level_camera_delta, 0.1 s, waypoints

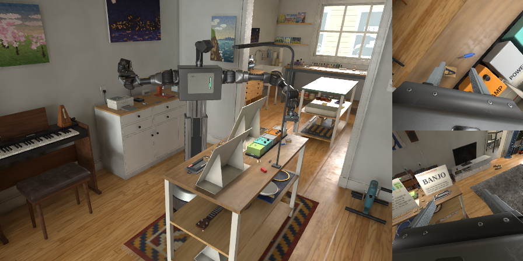R -465 398 1894, 48 35 -80, -85 -4 -53, 110. L 756 777 1936, -5 96 -26, -99 -1 17, 58. Base. Camera 893, 1 38 93, 100 -1 0

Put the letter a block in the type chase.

R499501500500500500500 L518550534507495498501 B500500500
